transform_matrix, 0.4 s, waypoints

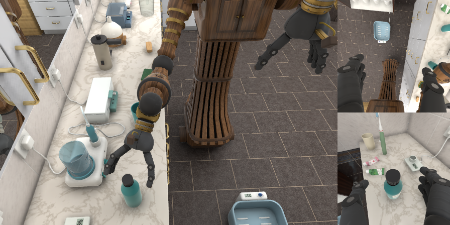R 813 -471 1025, 76 -32 -57, -34 -94 7, 117, tips 0 -68 146, 23 66 147, 0 66 147, -23 66 147. L 664 -28 1325, 0 0 -100, 0 -100 0, 126, tips 0 76 145, 23 -74 147, 0 -74 147, -23 -74 147. Camera 1138 -359 1699, -65 3 -76, 4 100 0
right matrix: 0.557 -0.342 0.757 0.813 -0.145 -0.937 -0.317 -0.471 0.818 0.067 -0.572 1.025; gripper: 0.117; thumb: 0.000 -0.068 0.146; index: 0.023 0.066 0.147; middle: 0.000 0.066 0.147; ring: -0.023 0.066 0.147
left matrix: 1.000 -0.001 0.001 0.664 -0.001 -1.000 0.000 -0.028 0.001 0.000 -1.000 1.325; gripper: 0.126; thumb: 0.000 0.076 0.145; index: 0.023 -0.074 0.147; middle: 0.000 -0.074 0.147; ring: -0.023 -0.074 0.147

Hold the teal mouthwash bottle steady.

right matrix: 0.332 -0.397 0.856 0.813 -0.106 -0.917 -0.384 -0.475 0.937 0.037 -0.347 0.970; gripper: 0.090; thumb: 0.000 -0.057 0.145; index: 0.023 0.049 0.147; middle: 0.000 0.049 0.147; ring: -0.023 0.049 0.147
left matrix: 1.000 0.000 0.001 0.663 0.000 -1.000 -0.001 -0.028 0.001 0.001 -1.000 1.325
